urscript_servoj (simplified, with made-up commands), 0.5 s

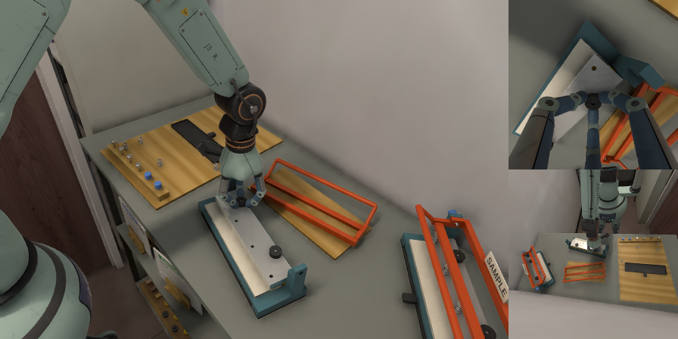R joints 7 29 114 -1 31 -5, 441 -59 70, 0 -2 -100, 100 -3 0, 20, tips 0 -18 147, 15 9 146, -16 9 147. Torso joints 304. Base. Camera 97 -504 614, 50 59 -63, 77 -63 3
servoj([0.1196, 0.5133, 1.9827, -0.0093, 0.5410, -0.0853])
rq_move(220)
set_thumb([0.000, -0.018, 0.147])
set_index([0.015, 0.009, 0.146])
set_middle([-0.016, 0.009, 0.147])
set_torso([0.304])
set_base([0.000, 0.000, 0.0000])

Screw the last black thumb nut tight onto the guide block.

servoj([0.1173, 0.5120, 1.9859, -0.0205, 0.5356, 1.0331])
rq_move(245)
set_thumb([0.000, -0.007, 0.142])
set_index([0.002, 0.001, 0.139])
set_middle([-0.003, 0.001, 0.140])
